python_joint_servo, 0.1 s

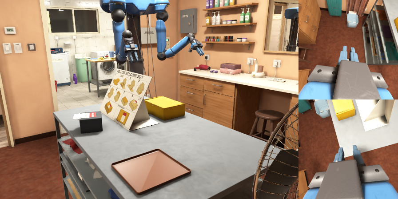R joints 5 -2 137 4 -100 -4, 480 -241 1134, 58 1 -82, 1 -100 0, 30. L joints 58 -7 135 40 -94 -42, 391 440 1139, 77 0 -64, 0 -100 0, 12. Torso joints 816. Base. Camera 2144 -892 1316, -88 40 -26, 42 91 -3
right.servo_j([0.095, -0.035, 2.399, 0.063, -1.754, -0.071])
right.gripper.move(0.030)
left.servo_j([1.011, -0.121, 2.356, 0.707, -1.646, -0.734])
left.gripper.move(0.012)
torso.move(0.816)
base.move(0.000, 0.000, 0.000)

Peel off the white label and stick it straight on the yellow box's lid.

right.servo_j([0.111, -0.036, 2.396, 0.075, -1.751, -0.080])
left.servo_j([1.002, -0.128, 2.368, 0.700, -1.645, -0.728])
base.move(0.000, -0.009, 0.019)
